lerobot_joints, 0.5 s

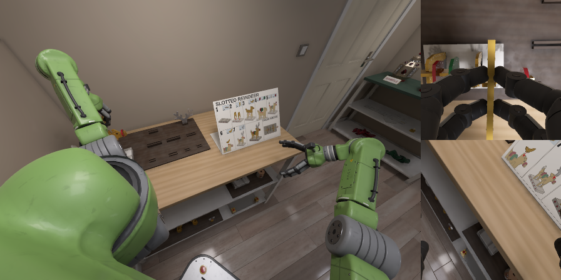R joints 1 31 46 26 102 -132 32, 624 -12 141, -9 78 -62, 89 34 29, 126, tips 18 -74 147, 18 74 147, -18 74 147, -18 -74 147. L joints 71 30 85 12 67 -151 137, 277 706 270, 13 18 -97, 80 -59 -1, 0, tips 19 8 146, 18 -8 146, -18 -8 146, -18 8 146. Torso joints 670. Base. Head 33 45. Camera 102 46 669, 59 38 -71, 54 -84 0
{"right_j1.pos": 1.2, "right_j2.pos": 31.1, "right_j3.pos": 46.3, "right_j4.pos": 26.5, "right_j5.pos": 101.5, "right_j6.pos": -131.8, "right_j7.pos": 32.3, "right_grip.pos": 100, "right_thumb_x.pos": 18.4, "right_thumb_y.pos": -73.8, "right_thumb_z.pos": 146.7, "right_index_x.pos": 18.4, "right_index_y.pos": 73.7, "right_index_z.pos": 146.7, "right_middle_x.pos": -18.4, "right_middle_y.pos": 73.7, "right_middle_z.pos": 146.7, "right_ring_x.pos": -18.4, "right_ring_y.pos": -73.7, "right_ring_z.pos": 146.7, "left_j1.pos": 70.7, "left_j2.pos": 29.8, "left_j3.pos": 85.0, "left_j4.pos": 11.8, "left_j5.pos": 66.5, "left_j6.pos": -150.9, "left_j7.pos": 137.4, "left_grip.pos": 0, "left_thumb_x.pos": 18.6, "left_thumb_y.pos": 7.8, "left_thumb_z.pos": 145.9, "left_index_x.pos": 18.4, "left_index_y.pos": -8.4, "left_index_z.pos": 145.8, "left_middle_x.pos": -18.4, "left_middle_y.pos": -8.1, "left_middle_z.pos": 145.8, "left_ring_x.pos": -18.4, "left_ring_y.pos": 8.1, "left_ring_z.pos": 146.1, "t1.pos": 669.7, "forward.pos": 0.0, "left.pos": 0.0, "turn_left.pos": 0.0, "pan.pos": 32.5, "tilt.pos": 45.0}

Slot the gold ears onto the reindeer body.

{"right_j1.pos": 1.2, "right_j2.pos": 31.2, "right_j3.pos": 46.2, "right_j4.pos": 26.5, "right_j5.pos": 101.5, "right_j6.pos": -131.8, "right_j7.pos": 32.3, "right_grip.pos": 100, "right_thumb_x.pos": 18.4, "right_thumb_y.pos": -73.8, "right_thumb_z.pos": 146.7, "right_index_x.pos": 18.4, "right_index_y.pos": 73.6, "right_index_z.pos": 146.7, "right_middle_x.pos": -18.4, "right_middle_y.pos": 73.6, "right_middle_z.pos": 146.7, "right_ring_x.pos": -18.4, "right_ring_y.pos": -73.6, "right_ring_z.pos": 146.7, "left_j1.pos": 72.2, "left_j2.pos": 29.2, "left_j3.pos": 84.5, "left_j4.pos": 12.4, "left_j5.pos": 65.4, "left_j6.pos": -149.7, "left_j7.pos": 137.3, "left_grip.pos": 0, "left_thumb_x.pos": 18.6, "left_thumb_y.pos": -8.1, "left_thumb_z.pos": 137.6, "left_index_x.pos": 18.4, "left_index_y.pos": 14.5, "left_index_z.pos": 133.6, "left_middle_x.pos": -18.4, "left_middle_y.pos": 14.8, "left_middle_z.pos": 133.7, "left_ring_x.pos": -18.4, "left_ring_y.pos": -15.7, "left_ring_z.pos": 133.1, "t1.pos": 669.8, "forward.pos": 0.2, "left.pos": 0.0, "turn_left.pos": 0.0, "pan.pos": 32.5, "tilt.pos": 45.0}
